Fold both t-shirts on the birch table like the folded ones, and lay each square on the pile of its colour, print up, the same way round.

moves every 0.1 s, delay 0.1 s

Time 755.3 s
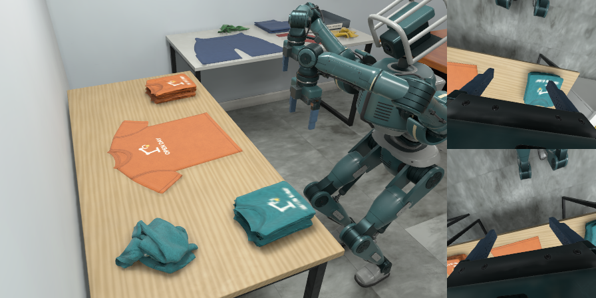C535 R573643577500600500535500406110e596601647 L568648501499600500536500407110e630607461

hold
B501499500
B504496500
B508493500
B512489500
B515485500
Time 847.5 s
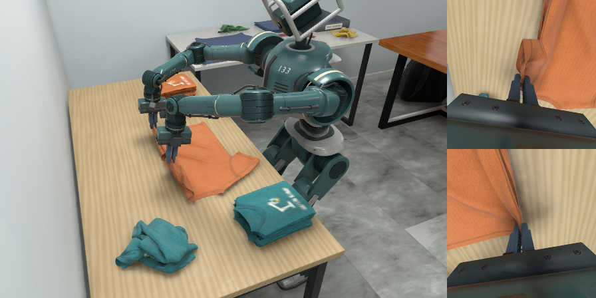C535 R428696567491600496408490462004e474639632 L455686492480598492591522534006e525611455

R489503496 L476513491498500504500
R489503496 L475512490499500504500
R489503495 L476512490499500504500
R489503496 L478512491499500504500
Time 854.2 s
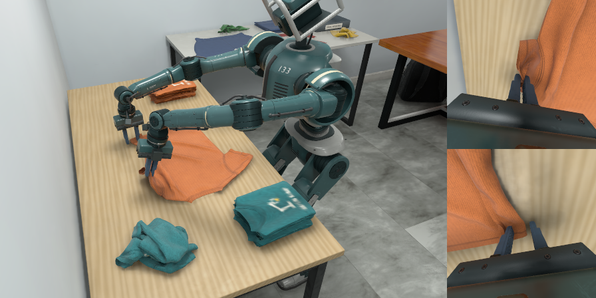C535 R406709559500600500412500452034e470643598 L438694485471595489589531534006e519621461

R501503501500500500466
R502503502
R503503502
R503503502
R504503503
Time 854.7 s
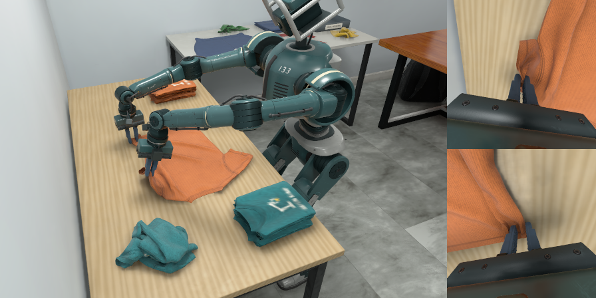C535 R407709560500600501412500452010e469643600 L438694485471595490589531534006e519621461

R504503503
R504503503
R504503503
R504503503
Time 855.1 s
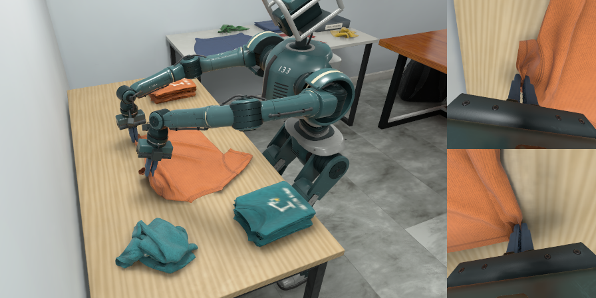C535 R409708560500600500413500452002e469644604 L438694485471595490589530534006e519621461

hold
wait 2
R501504501
hold
hold
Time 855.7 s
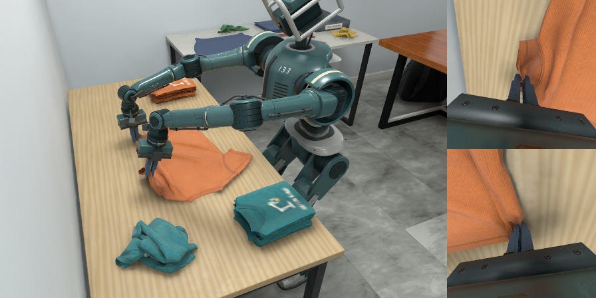C535 R410708561500600500412500452002e469644605 L438694485471595489589531534006e519621461

hold
R503495503 L503496502500499499500
R505487504 L506491504501497498500
R505482503 L508488505501497499500
R505481502 L508489505501497499500
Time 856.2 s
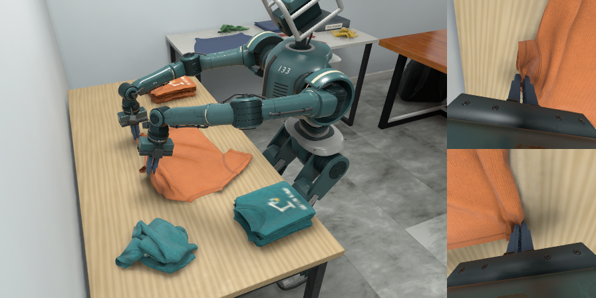C535 R411705562500600500412500452002e469642607 L440692486473596490589529536006e520619461

R505481502 L508490505502497498500
R505481503 L508490504502497498500
R506481503 L508489504501498498500
R506482504 L508490504501498497500
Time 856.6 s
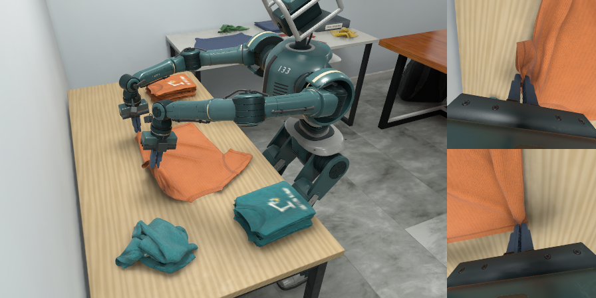C535 R414695563500600500412500452002e469638613 L444686489476597491588526541006e521615459

R507483504 L509492505501498497500
R507483504500501500500 L509492504502497498500
R508483504 L509491504502497497500e503492499
R507482504 L509491505501498497500e503491500
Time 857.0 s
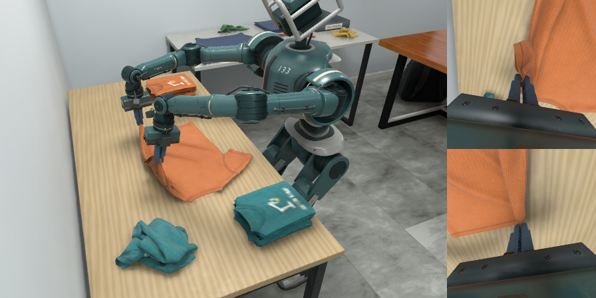C535 R416689565500600500412500452002e469635617 L448683490480598492587521545006e522613459

R507483504 L509491505501498497500e503493499
R507484504 L509492504502498498500e503493498
R505490502 L505496502501499499500e501497499
hold
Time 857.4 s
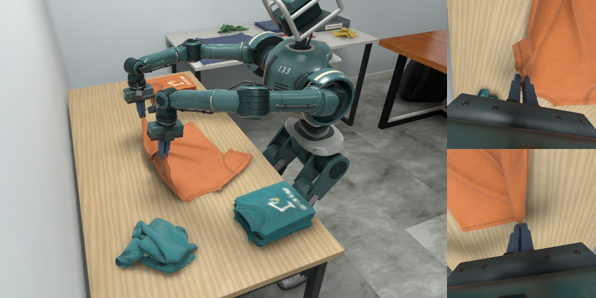C535 R420681566500600500412500452002e470632621 L451679492484598493586518547006e523610458

L500500500
hold
hold
hold
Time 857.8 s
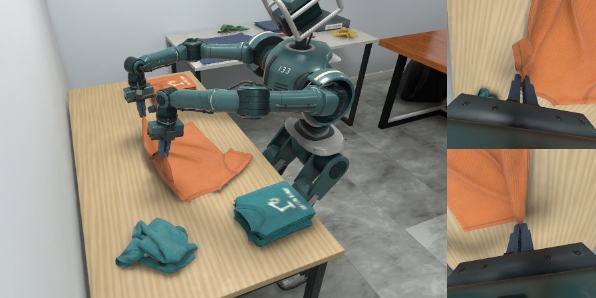C535 R420681566500600501412500452002e470632621 L451679492484598493586517547006e523610458

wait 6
R499501500 L499501500
R495505497499500502500 L495504498499500501500
R490510494497500504500 L491508496
R488512493497500505500 L490510495498499502500
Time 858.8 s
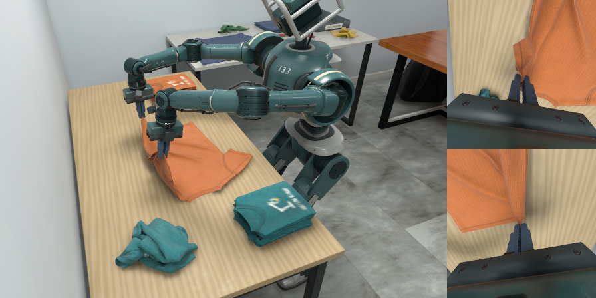C535 R418683565498600499412498452002e470633621 L450681492483598493586519547006e523610459

R488512493497500506500 L490510495498499503500
R489512493497499506500 L490509496498500503500
R489512493497499505500 L490509495498500502500
R488512493497500505500 L490509495498500502500
